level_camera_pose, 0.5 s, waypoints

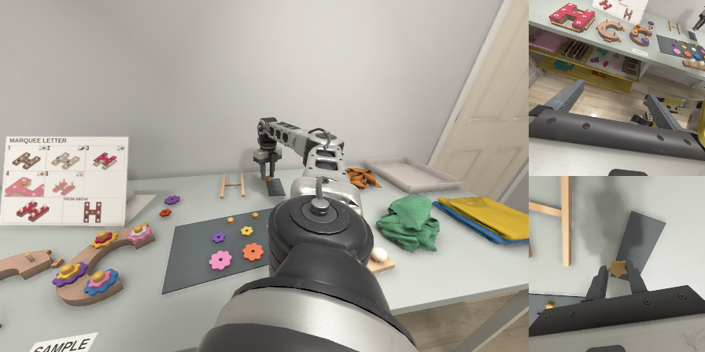R 14 344 668, 0 100 0, 82 0 57, 33. L -384 190 -323, -20 56 81, 97 0 25, 110. Base. Head -74 27. Camera 412, 0 46 89, 100 0 0
R503586417500600500582500557033 L404547169480556581597500525110 B500500500 E500500

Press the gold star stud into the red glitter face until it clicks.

R484576400501600499580500560023
